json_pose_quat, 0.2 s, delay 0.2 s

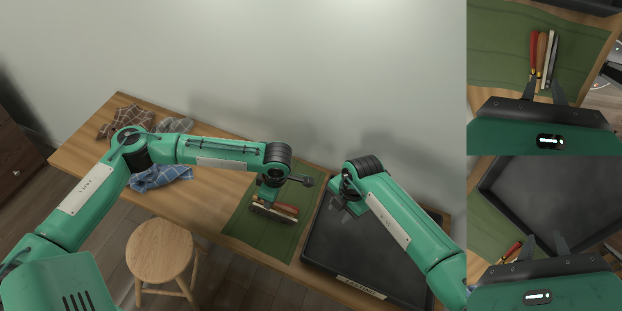R 635 -280 103, 0 -1 -100, -50 -87 1, 40. L 600 -85 76, 1 0 -100, -100 -1 -1, 32. Base. Camera 133 -191 927, 53 26 -80, 44 -90 0
{"right": {"position": [0.635, -0.280, 0.103], "rotation": [0.003, 0.966, -0.258, 0.003], "gripper": 0.040}, "left": {"position": [0.600, -0.085, 0.076], "rotation": [0.001, -0.712, 0.702, -0.004], "gripper": 0.032}, "base": [0.000, 0.000, 0.000]}

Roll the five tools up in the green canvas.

{"right": {"position": [0.595, -0.265, 0.100], "rotation": [0.000, 0.924, -0.382, 0.001]}, "left": {"position": [0.577, -0.042, 0.079], "rotation": [0.001, -0.712, 0.702, -0.002], "gripper": 0.036}}
